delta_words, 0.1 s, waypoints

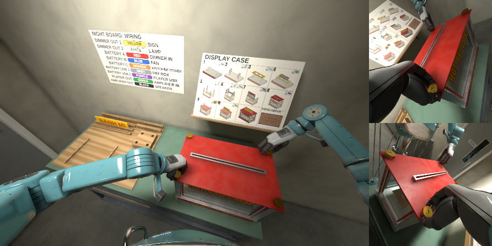R 382 515 336, 0 100 0, -100 0 -8, 25, tips 15 24 124, 21 66 126, 4 63 125. L -28 513 230, -1 100 0, -75 0 -66, 23, tips 16 -27 125, 22 -65 126, 4 -65 125. Base. Head 0 45. Camera 805, 0 70 71, 100 0 0

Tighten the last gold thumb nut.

R right 2 cw 49 close 18t502515496i499490497m500495498 L down 1 near 1 tipnear 1 cw 48 close 15t500484496i499510497m501504499 E501500
